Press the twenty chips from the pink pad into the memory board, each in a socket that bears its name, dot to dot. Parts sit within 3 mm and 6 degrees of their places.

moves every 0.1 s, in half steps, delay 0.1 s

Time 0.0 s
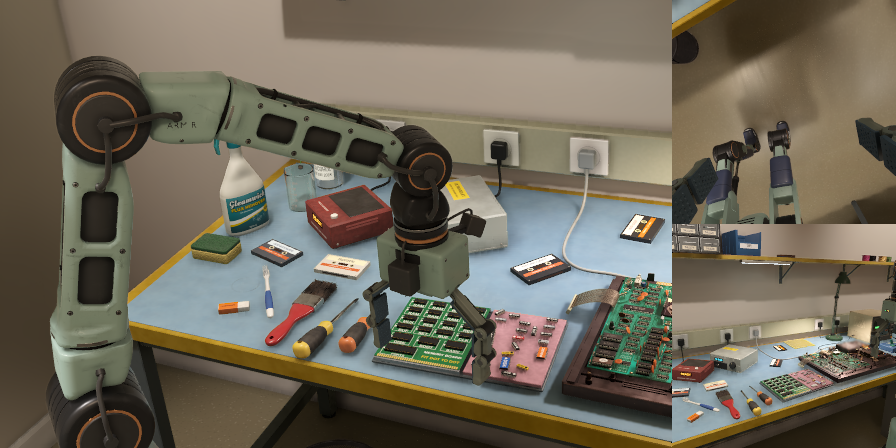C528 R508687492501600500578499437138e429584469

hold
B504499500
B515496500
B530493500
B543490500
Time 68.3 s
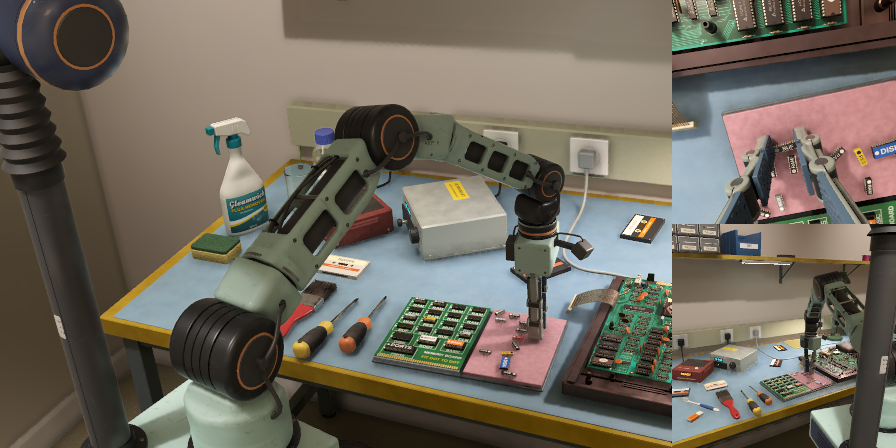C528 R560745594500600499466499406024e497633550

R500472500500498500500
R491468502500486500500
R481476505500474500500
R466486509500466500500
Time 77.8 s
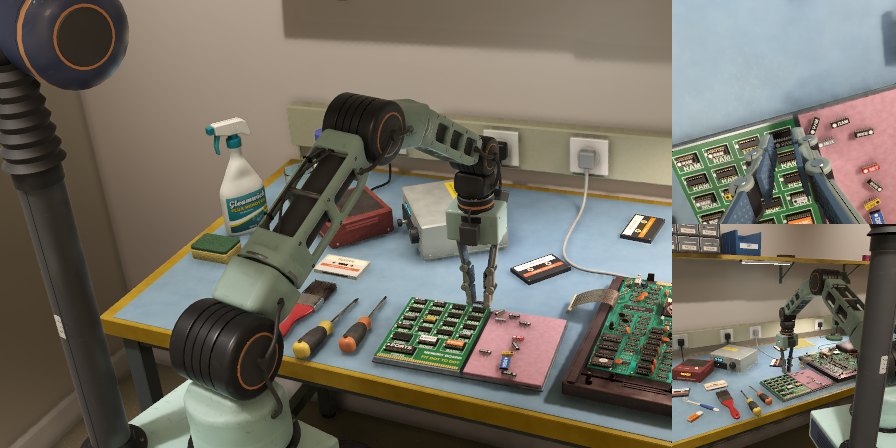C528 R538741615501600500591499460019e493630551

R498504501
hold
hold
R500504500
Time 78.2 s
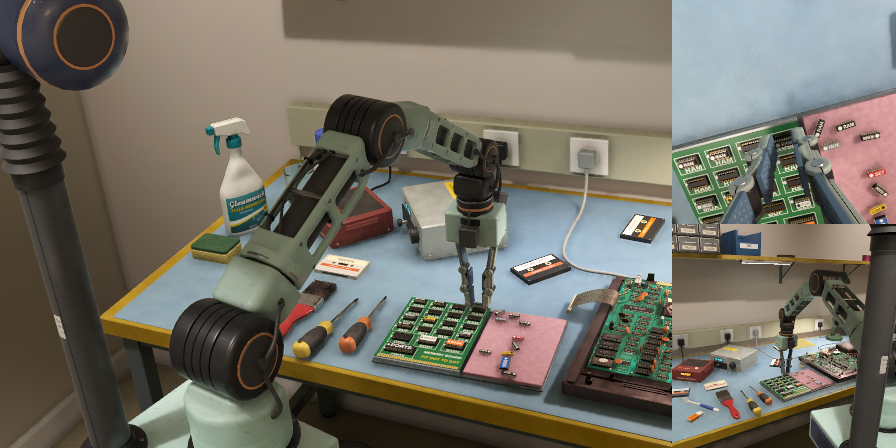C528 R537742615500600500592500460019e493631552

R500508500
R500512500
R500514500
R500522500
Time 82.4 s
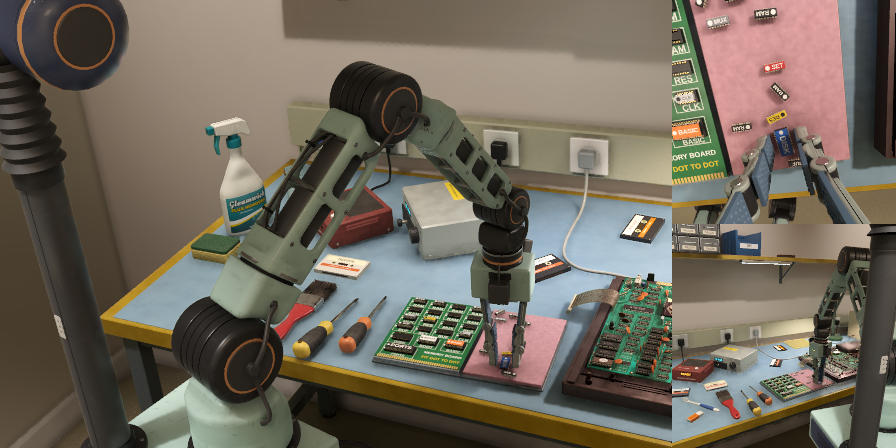C528 R543745573501600500596499470025e498613530

hold
R500500500500500500475
hold
hold
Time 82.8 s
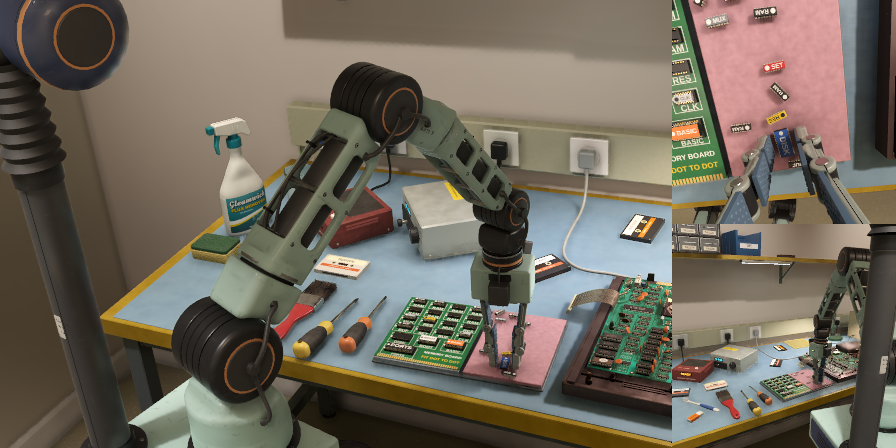C528 R543745573501600500596499470022e498613530

hold
hold
hold
hold
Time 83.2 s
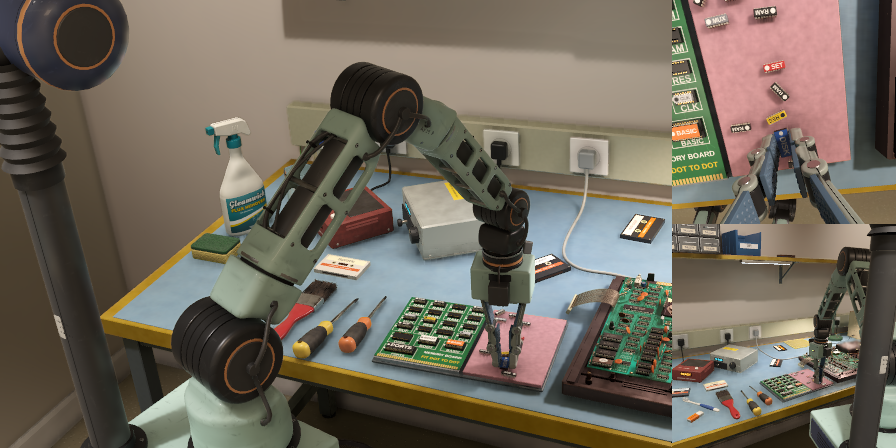C528 R543745573501600500596499470014e498613530

hold
R500484500
R498470501500498500500
R493470503500486500500
R486478508500472500500
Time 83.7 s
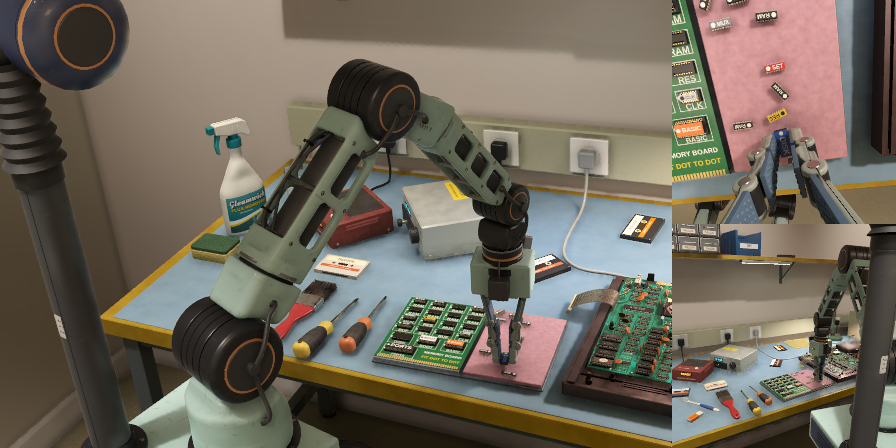C528 R543742573501600500596499471014e497611529

R477486513500466500500
R468496518500466500500
R462500523500466500500
R457500527500464500500
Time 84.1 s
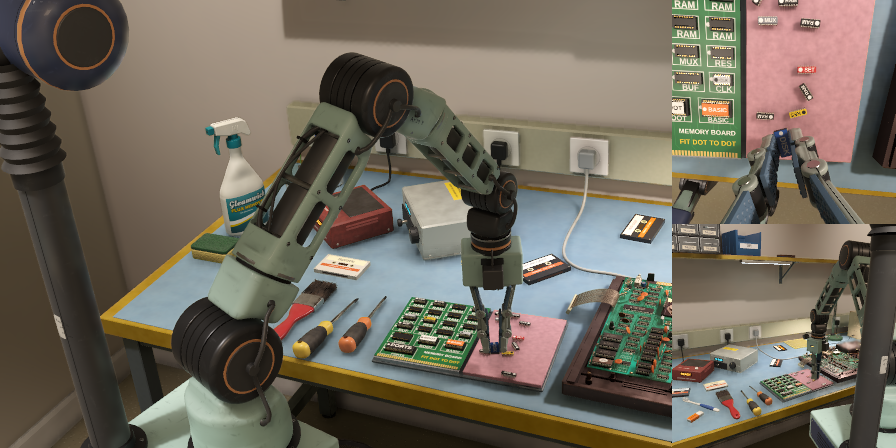C528 R538739576501600500600499494014e495609528

R457500527500464500500
R457500527501464502500
R459500525501464502500e486498511
R457500527500464500500e486498514
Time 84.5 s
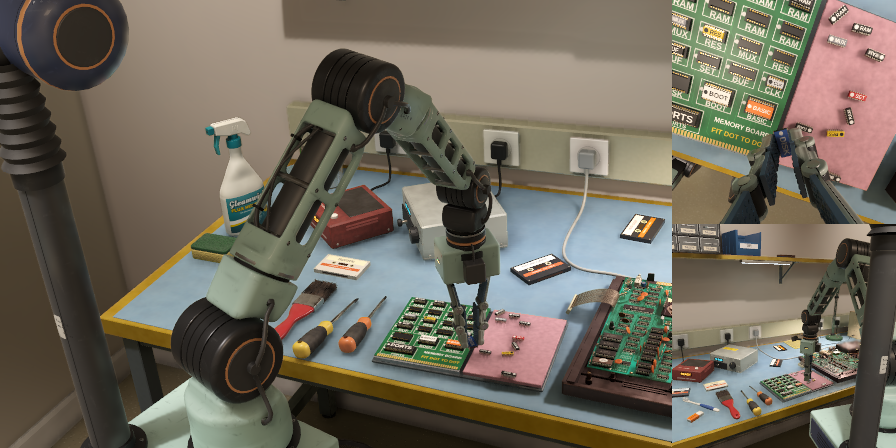C528 R529739581501600501598499521014e492608529

R456500528500464500500
R457502527500464500500
R457502527501466502500
R457500527500464500500
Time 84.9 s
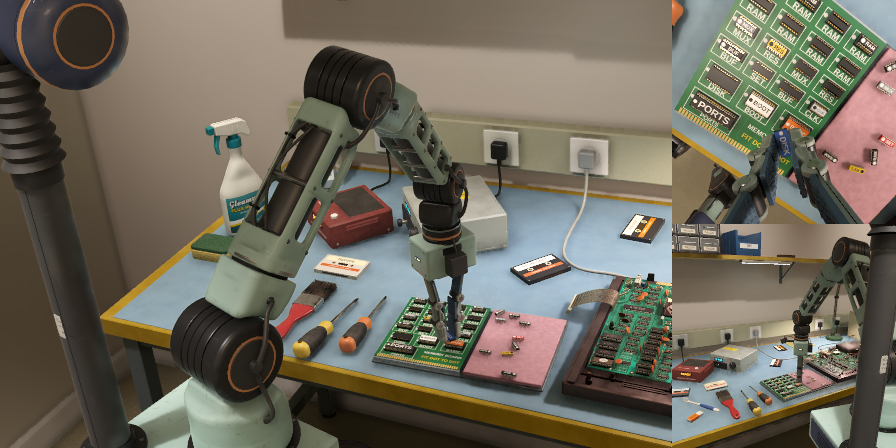C528 R519739587501600501588499547014e490607532

R457500527500464500500
R457500527500464500500
R457500527501464502500
R459500525500464500500
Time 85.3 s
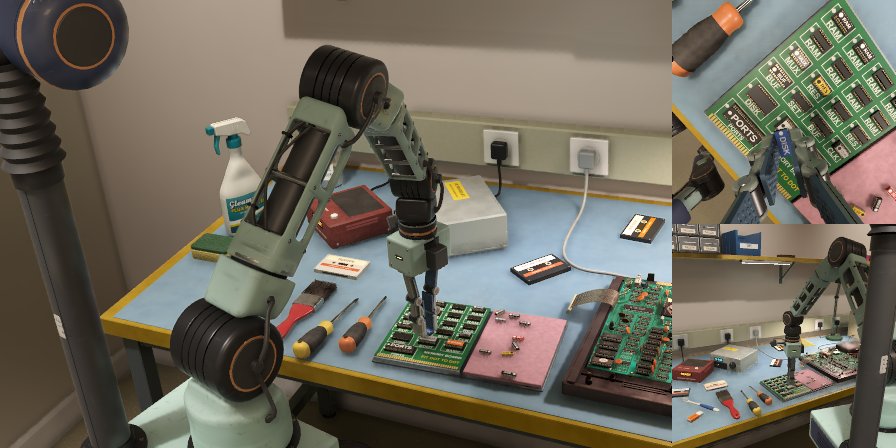C528 R510739593500600501572499569014e488608534

R465506523500464500500
R471510518500466500500
R483514511501470502500
R491516505501474502500
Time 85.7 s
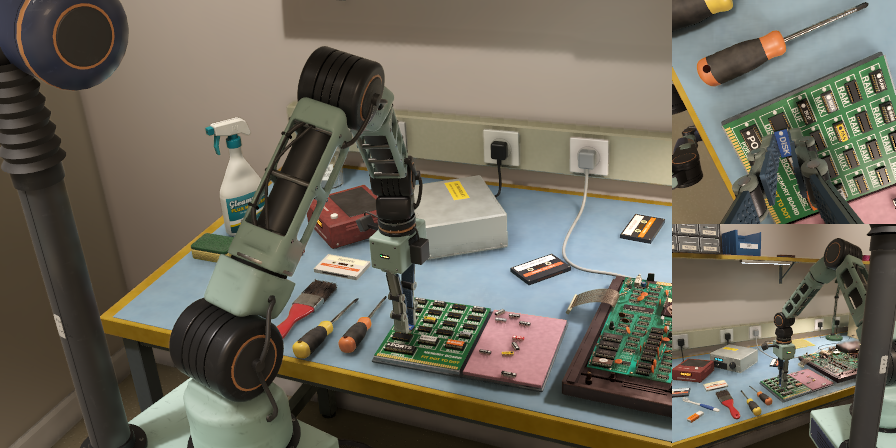C528 R502740598500600501550499586014e487609537

R497512503
R500504500500496500500
hold
hold
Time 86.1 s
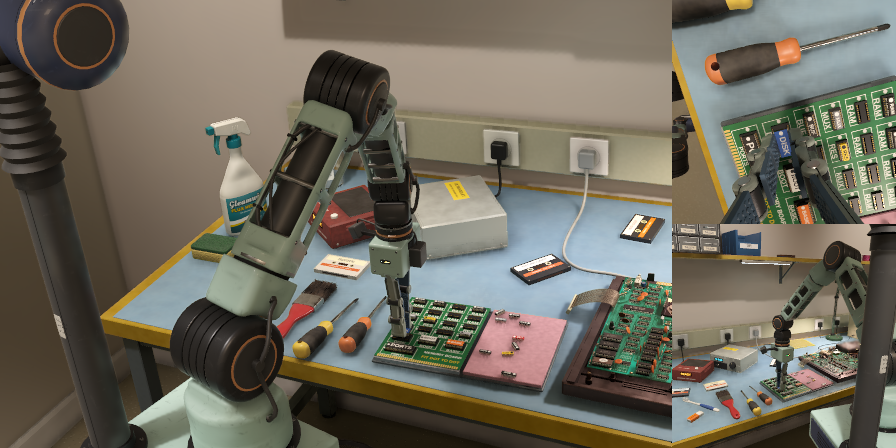C528 R501742599500600501540499592014e489611537

R500504500
R498510501
R500512500
R499514498
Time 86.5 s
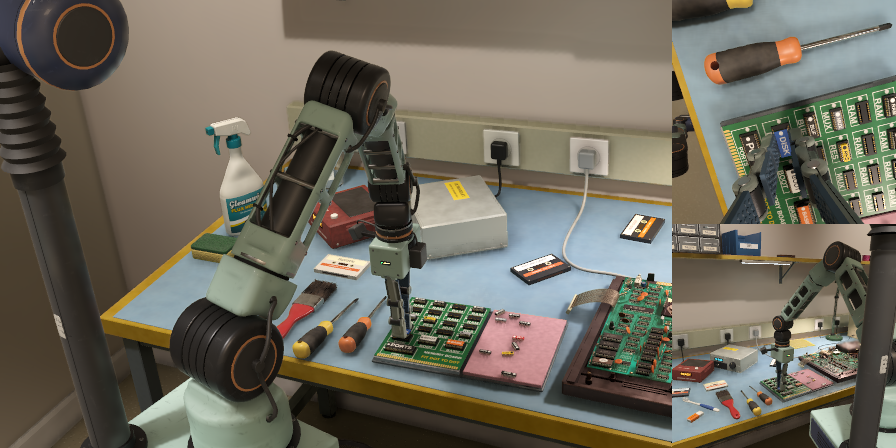C528 R501743599500600501540499592014e489611538

R500522500
R500532500
R500540500
hold
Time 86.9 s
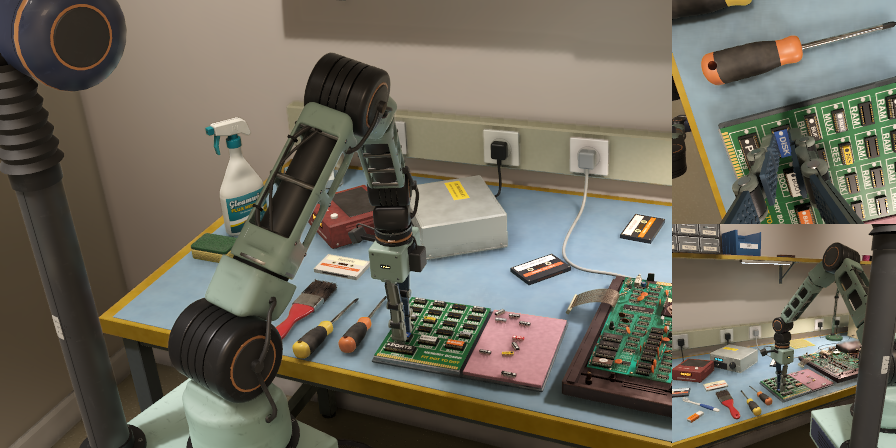C528 R501745599500600501540499592014e489612539

R500526500
R500510500
R500502500
R500494500
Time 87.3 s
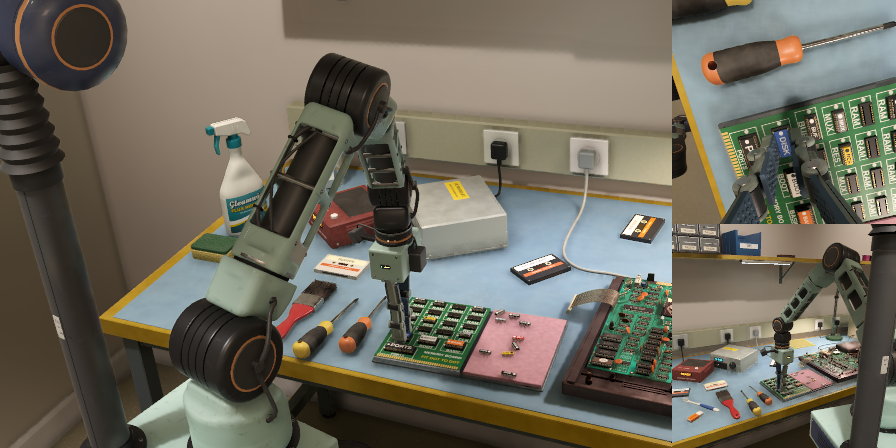C528 R501745599500600501540499592014e489612538

hold
hold
R500492500500500500510
R500492500500500500508
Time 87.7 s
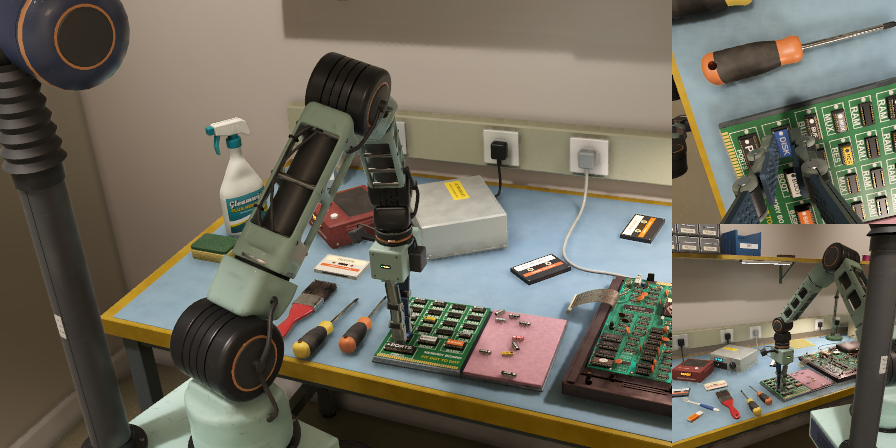C528 R501745599500600501540499592014e489612538

R500494500
hold
R500500500
R500490500
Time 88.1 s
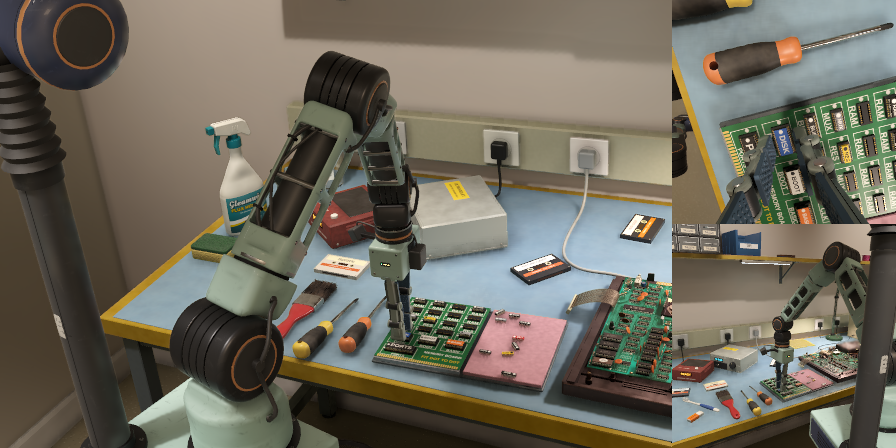C528 R501744599500600501540499592022e489611538

R502480499
R512478490
R525480480500502500496
R542488466
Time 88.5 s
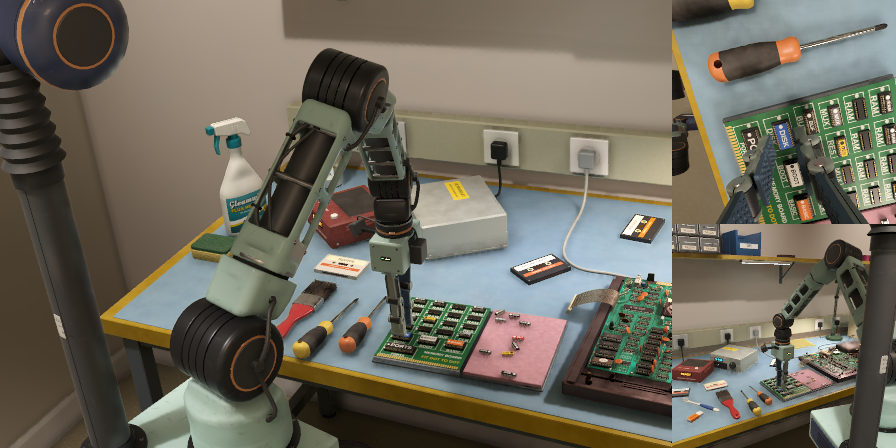C528 R502740598500600501540499592022e488609536

R558496454500502500500
R570500447500502500500
R578502440500502500500
R579502439500502500500
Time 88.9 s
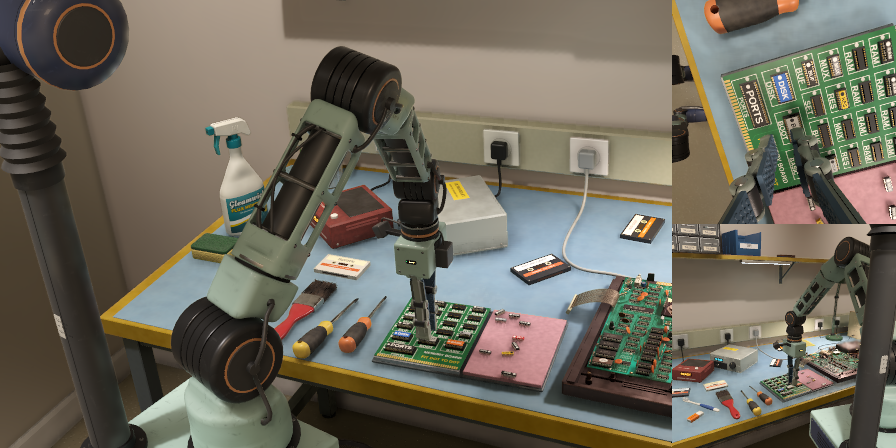C528 R514739589500600501541499591018e493608529

R580500436500502500500
R578500437500502500500
R578500440
R565506450499502498500
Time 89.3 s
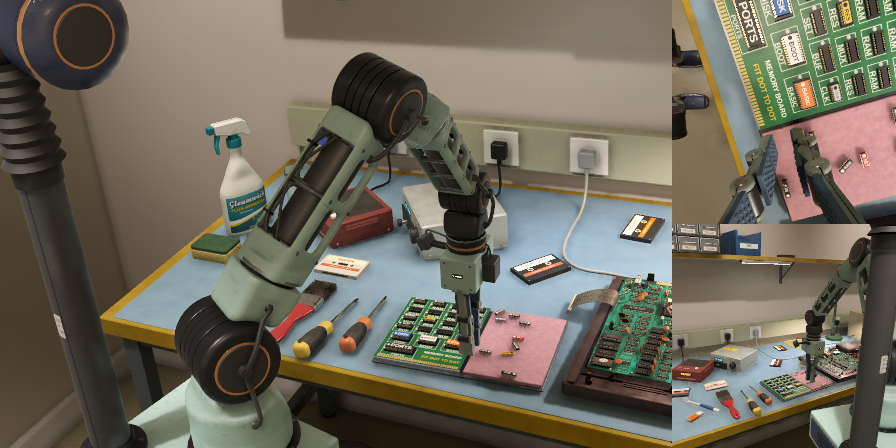C528 R531739575500600501543499590018e500608519

R550512460499504498500
R531514475
R519514485
hold
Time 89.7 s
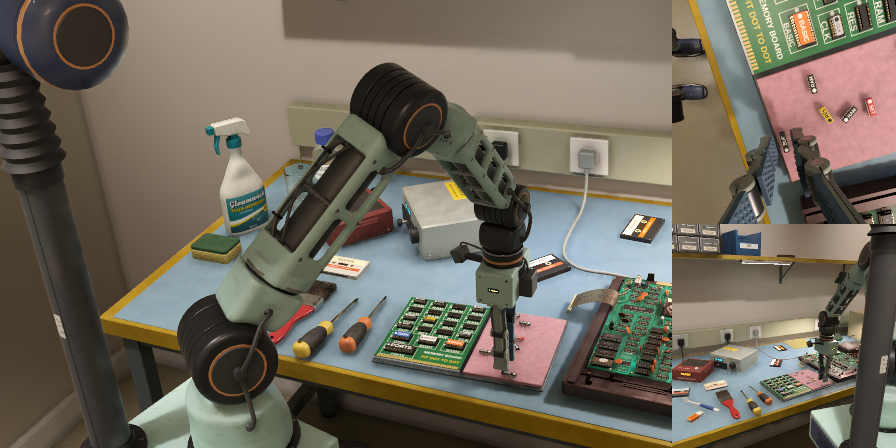C528 R542741566500600501544499590018e505610514

hold
R500500500
hold
R500502500
R500508500
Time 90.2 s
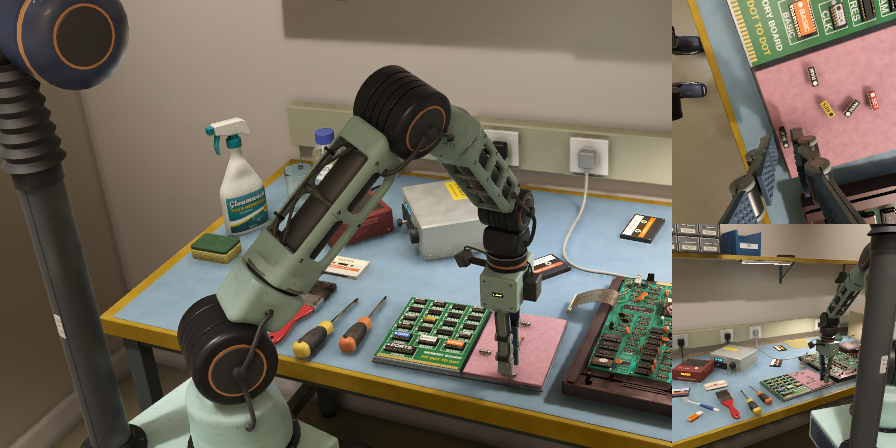C528 R543742565500600501544499590018e505611514

R500516500
R500518500
R500514500
hold
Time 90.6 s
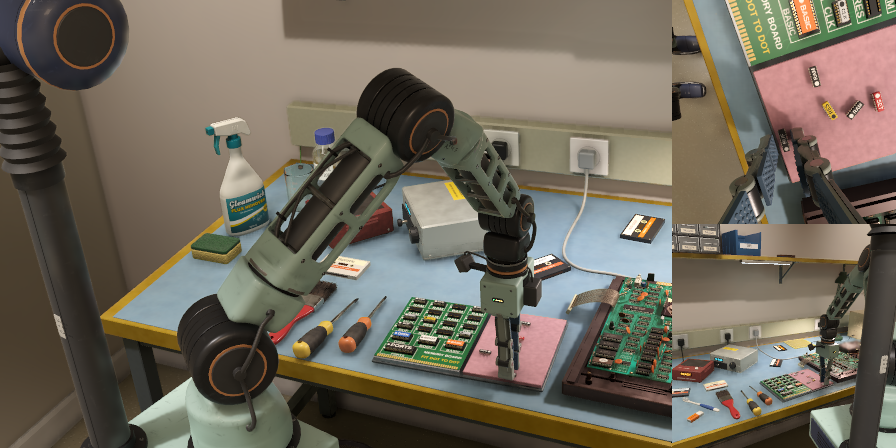C528 R543745565500600501544499590018e506612515

R500502500
R498500501500502500482
hold
R500500500
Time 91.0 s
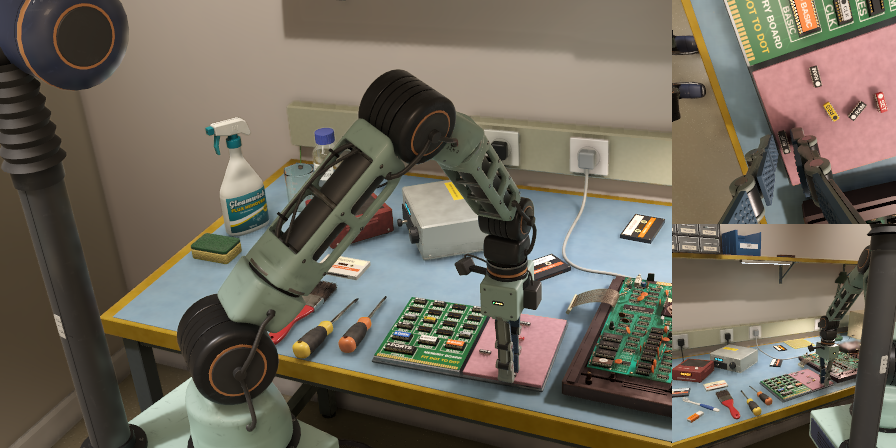C528 R543746565500600501545499589017e507613516

hold
hold
hold
hold
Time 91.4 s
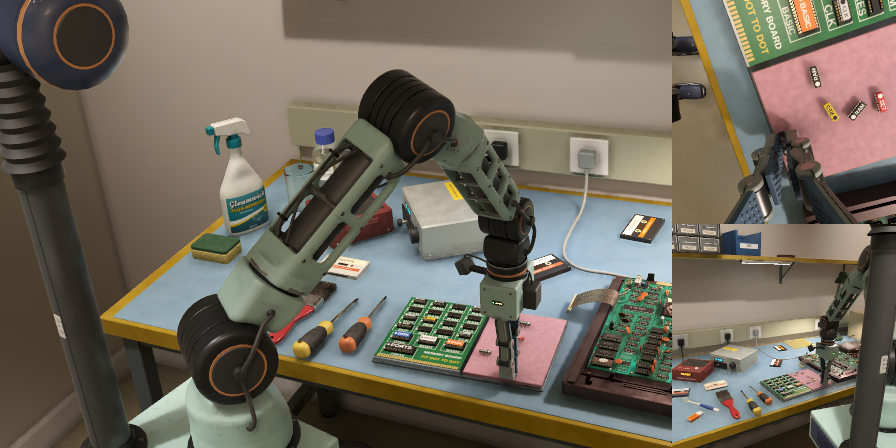C528 R543746565500600501545499589007e507613516

hold
R500486500
R501472502500506500500
R500478500500540500500
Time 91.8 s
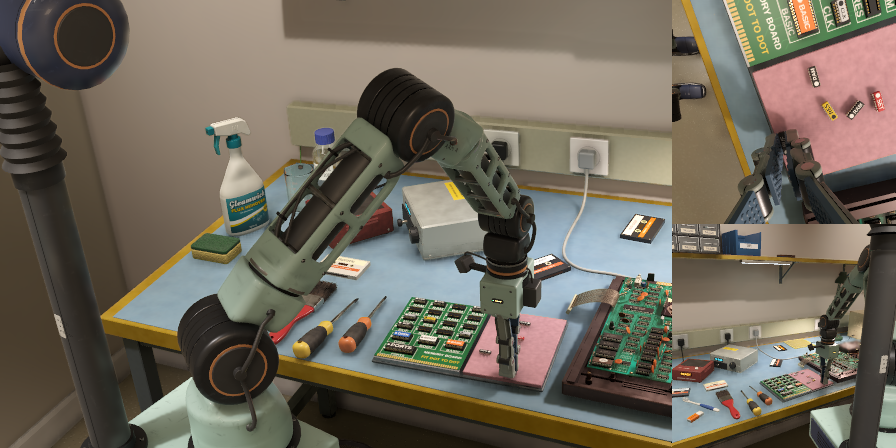C528 R543743565500600501545499589006e506612515

R500494500498578501500
R500500500498594501500
R500500500499596498500
R500500500499596498500
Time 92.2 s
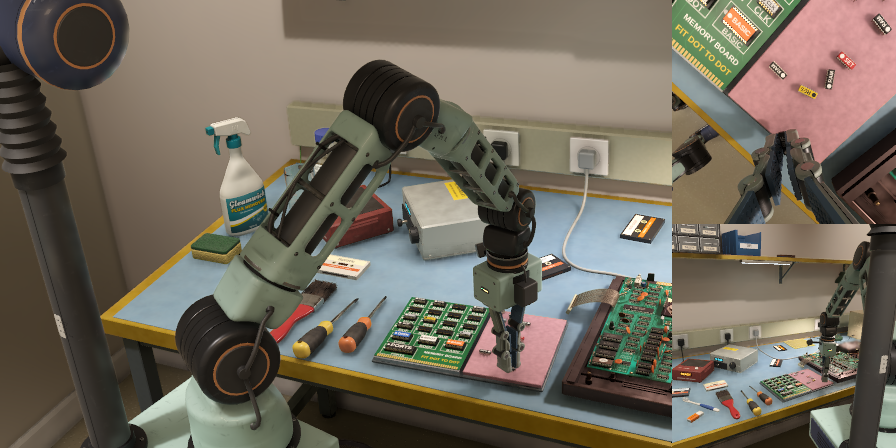C528 R543742565500600501587500550006e502610518

R500500500500598500500
R501500502500598500500
R500500500500598500500
R500500500499598498500
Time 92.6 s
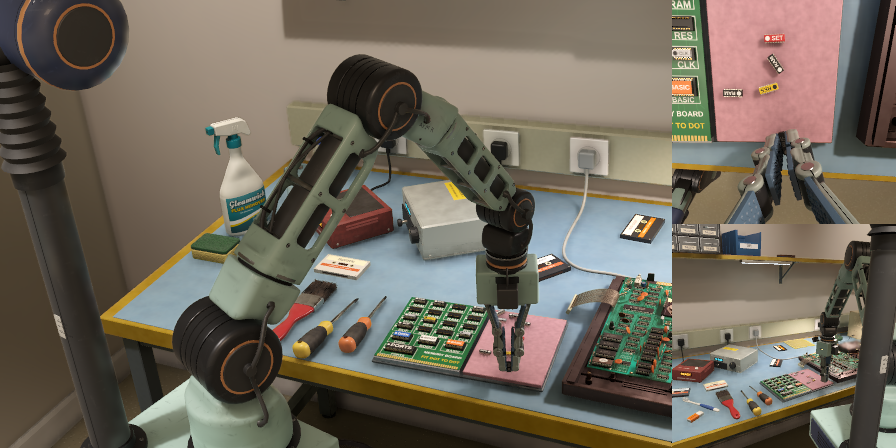C528 R543742565501600500598499478006e497609524

R500500500497598500500
R500500500498598501500
R498498501500592500500
R492490512500572500500
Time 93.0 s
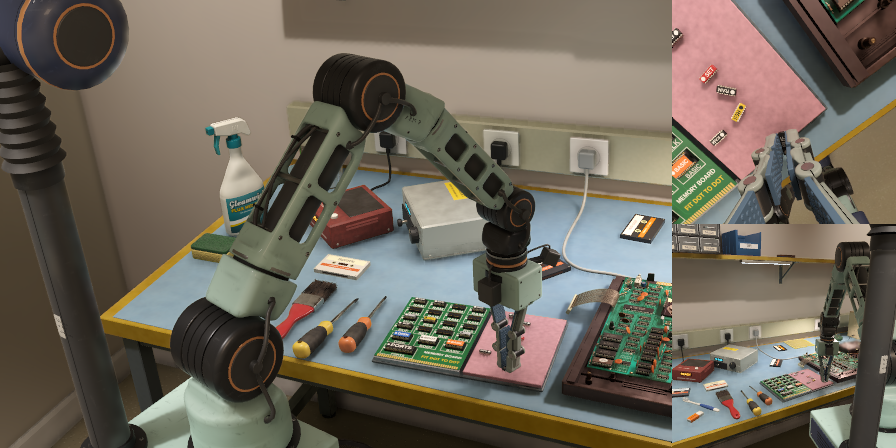C528 R543742565500600500557499418006e493609531

R482484525500550500500
R471488544499540498500
R461496560499538498500
R451500570500538500500
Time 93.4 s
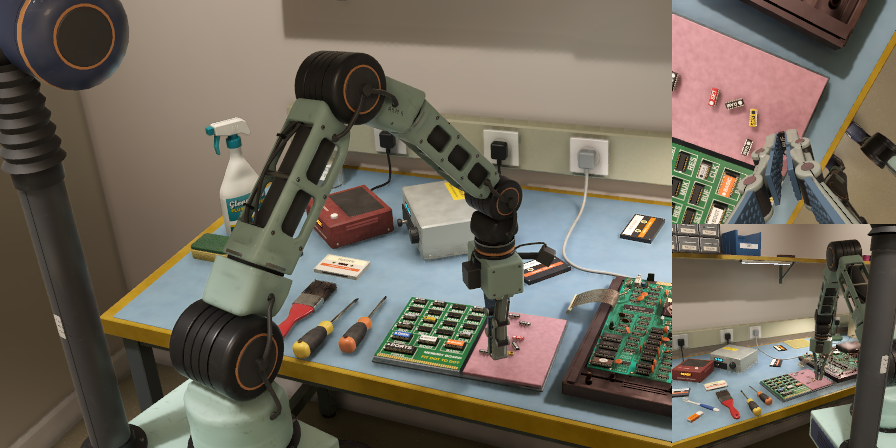C528 R539739573501600499520499402006e487608536

R446500577500538500500
R446500579500538500500
R446502577500538500500
R454506565500538500500
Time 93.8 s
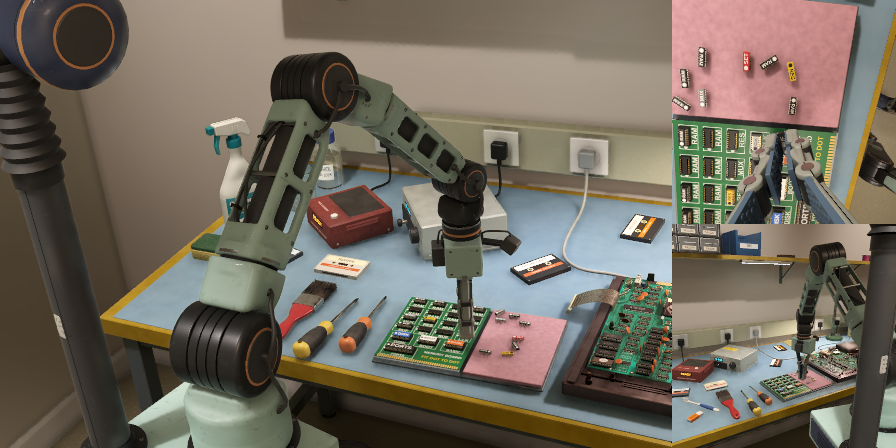C528 R527739590500600499491499400006e478611545

R466512550500538500500
R478516533503534500500
R488516517503528500500
R495510507500516500500
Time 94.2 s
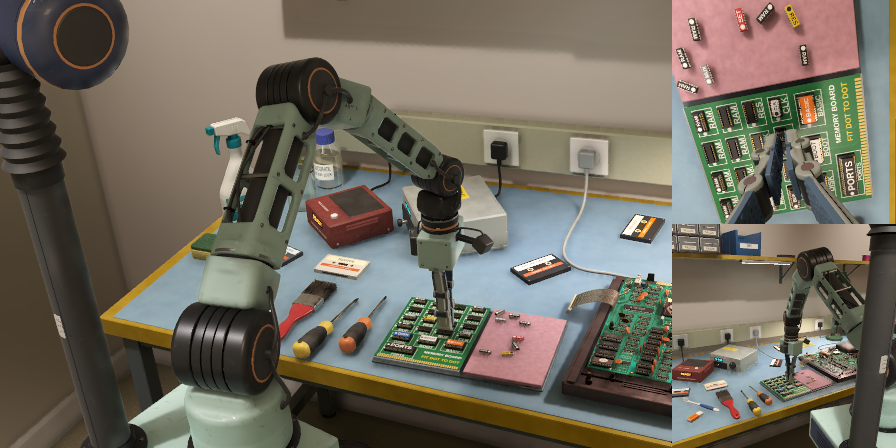C528 R520742599500600499465499406006e472615552

hold
R502500499500500500500
R502498499
hold
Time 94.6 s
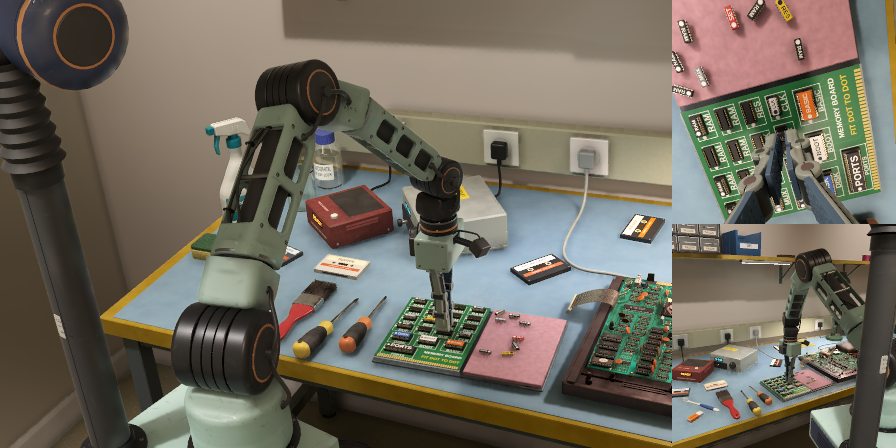C528 R520743600500600499460499408006e471616554

hold
R500506500
R502510499
R503512500
R500512500
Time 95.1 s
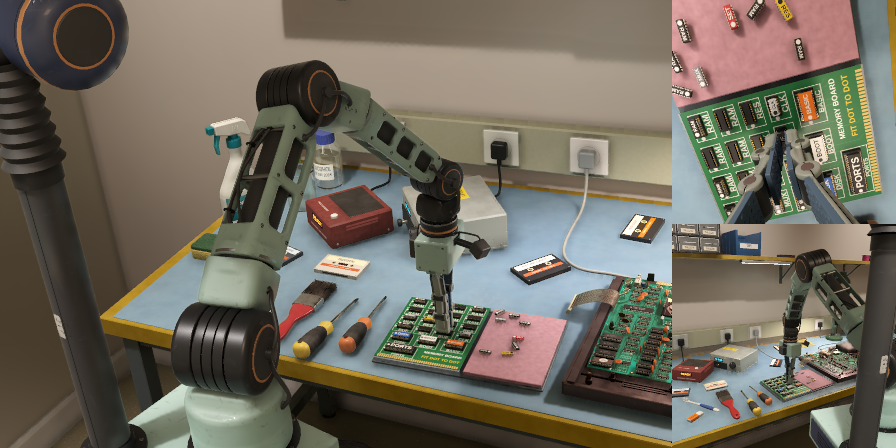C528 R520744600500600499461499408006e471617554

R500522500
R500534500
R500538500
R500540500
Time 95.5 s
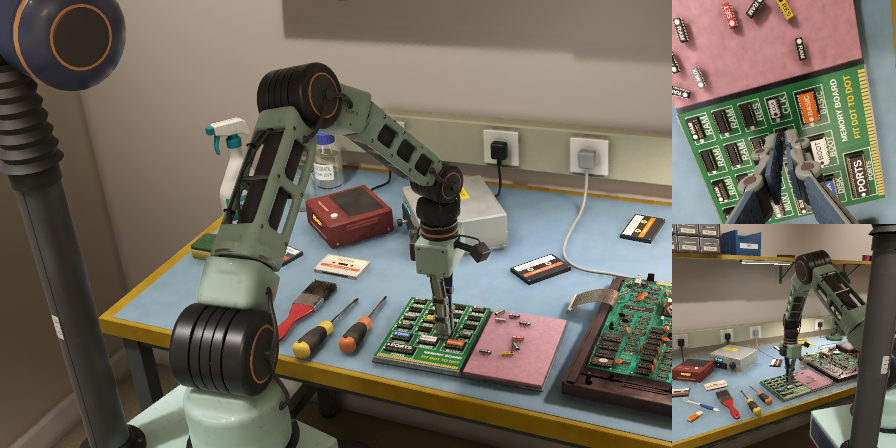C528 R520745600500600500461500408006e472618555

R500526500
R500512500
R500502500
R500496500
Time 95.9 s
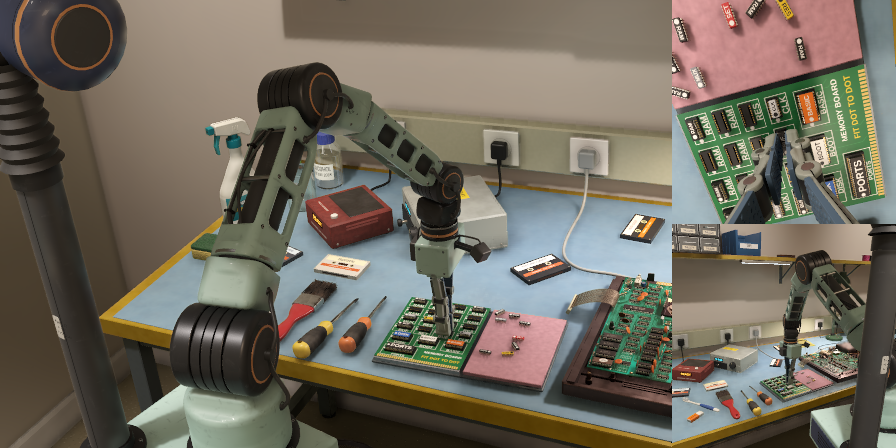C528 R520745600500600499461499408007e472618554

R500494500
hold
hold
R500494500500500500510
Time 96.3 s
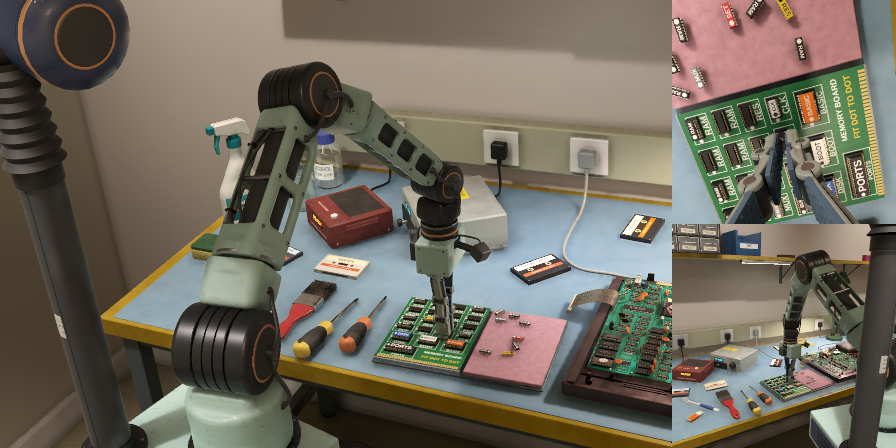C528 R520745600500600499461499408007e472617554

R500494500500500500508
hold
hold
R500496500
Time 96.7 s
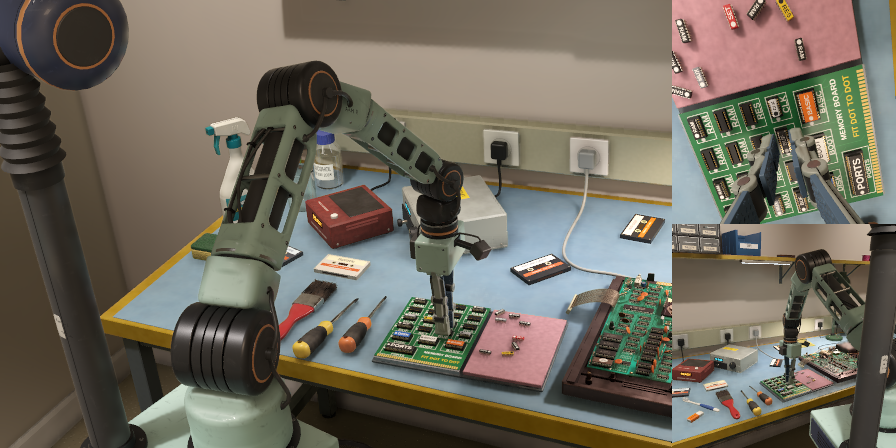C528 R520744600500600499461499408015e472617554

R500484500
R506476495500496500500
R517476486500490500500
R532484472500486500503
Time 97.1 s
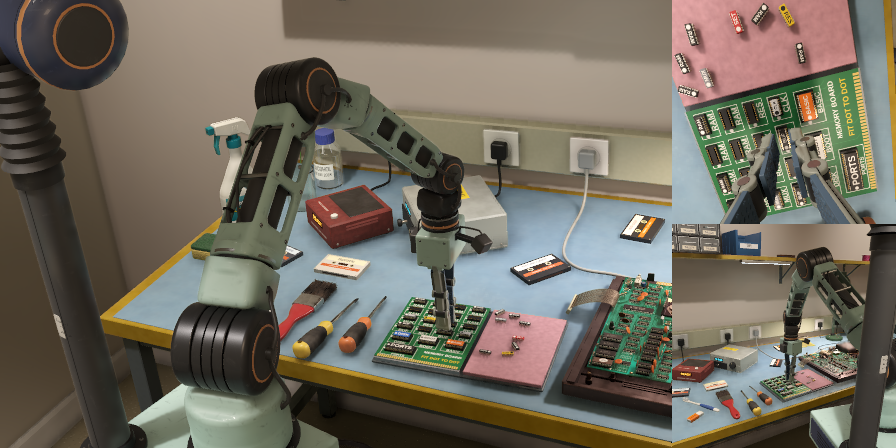C528 R521740599500600499463499407015e471615553

R547492460500484500500
R561498448500484500500
R571502441500484500500
R566504445500484500500
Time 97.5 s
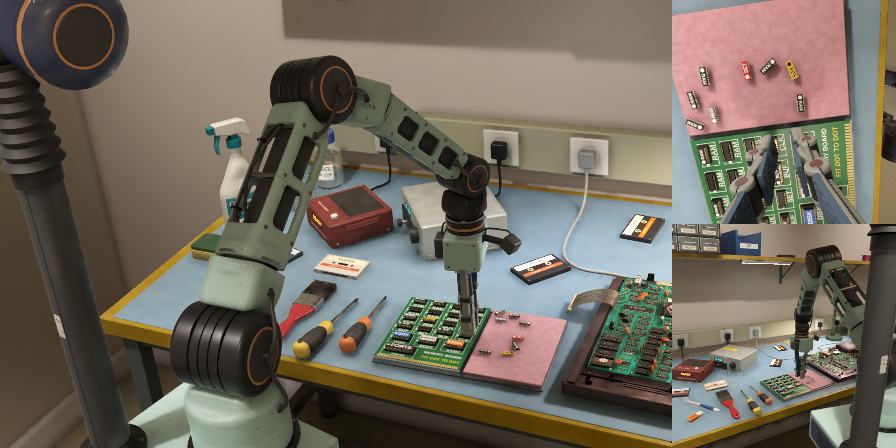C528 R532739589500600499474499403018e477613548

R556508455500482500500
R539514469500484500500
R523514481500486500500
R511510491500490500500
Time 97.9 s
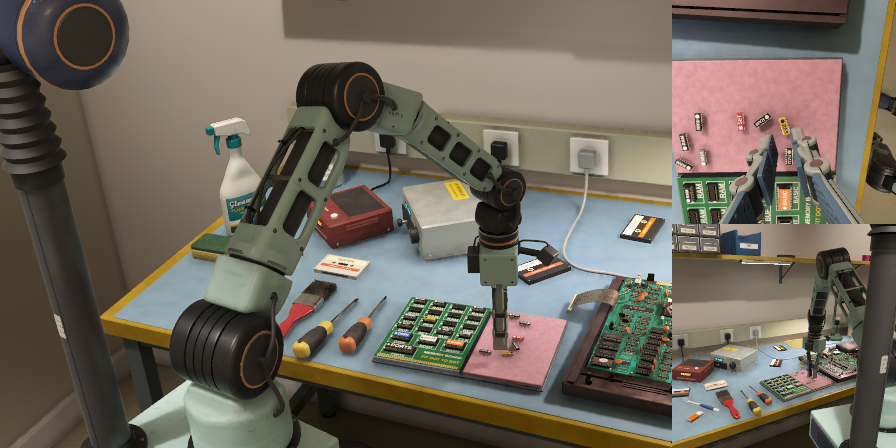C528 R543741580500600499486499401018e486615544

hold
R500502500
hold
hold
R500508500
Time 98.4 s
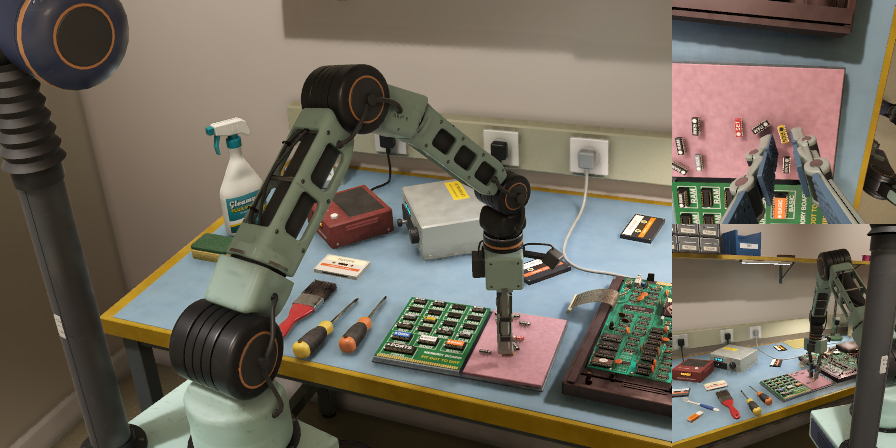C528 R544742580500600499489499401018e487615543

R500516500
R500518500
R500514500
R500508500
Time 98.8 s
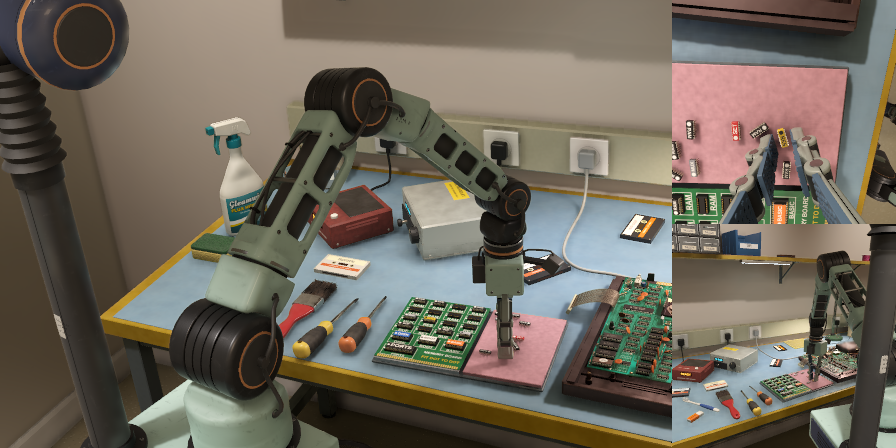C528 R544745580500600499489499401018e488617544

hold
hold
R500500500500500500482
hold
hold
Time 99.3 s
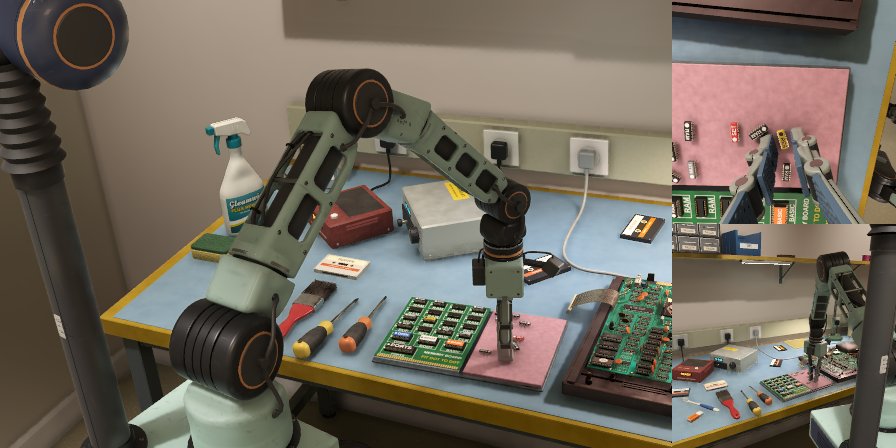C528 R544746580500600499489499401018e489617544

hold
hold
hold
hold
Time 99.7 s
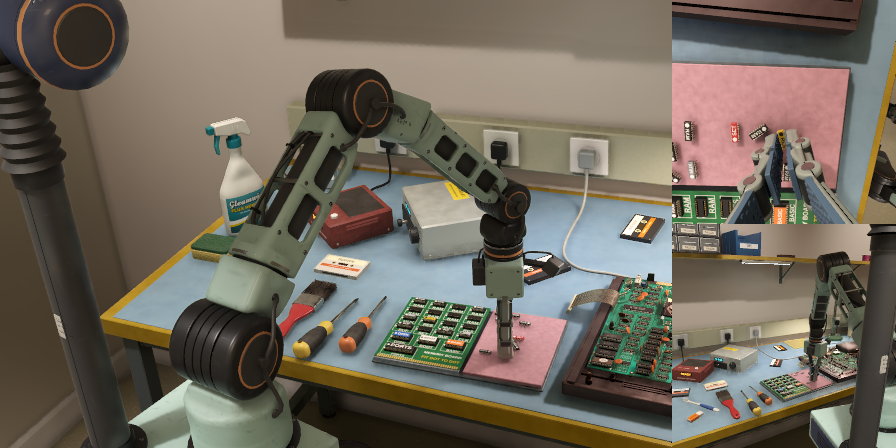C528 R544746580500600499489499401007e489617544

hold
R500484500
R500472500500494500500
R500478500500460500500
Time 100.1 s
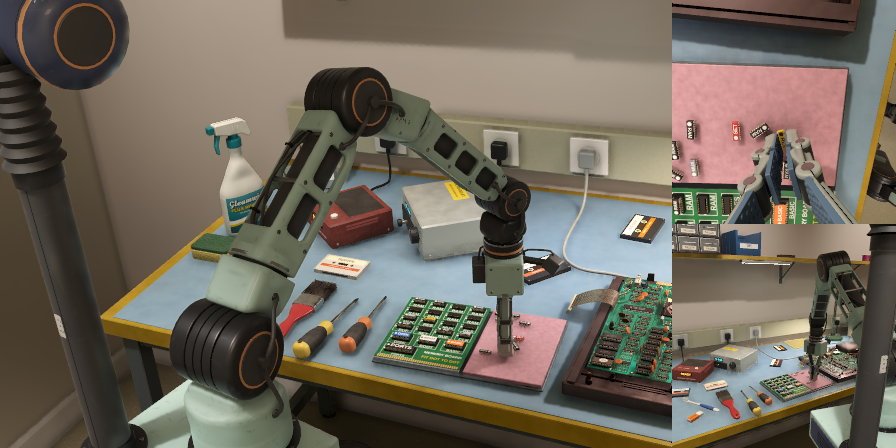C528 R544743580500600499490499401007e488617544

R499494498500426500500
R500500500500410500500
R500500500500408500500
R501500502501406502500
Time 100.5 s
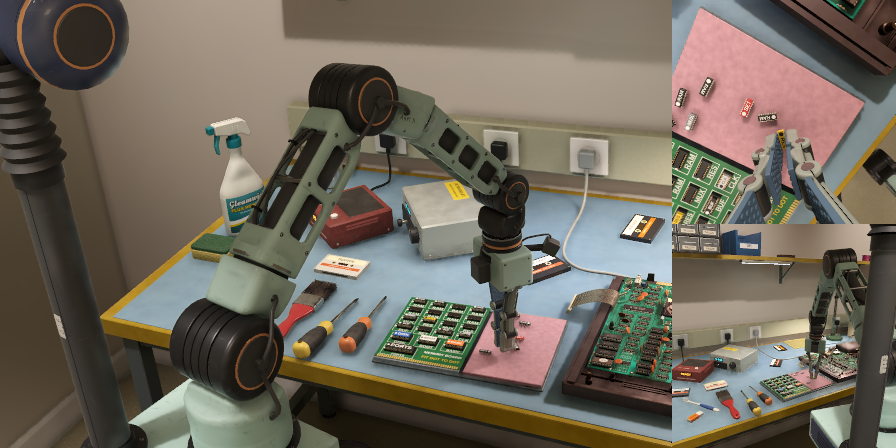C528 R544742580501600499544499410007e490614540

R500500500501408502500
R500500500501408502500
R500500500500408500500
R500500500502406499500
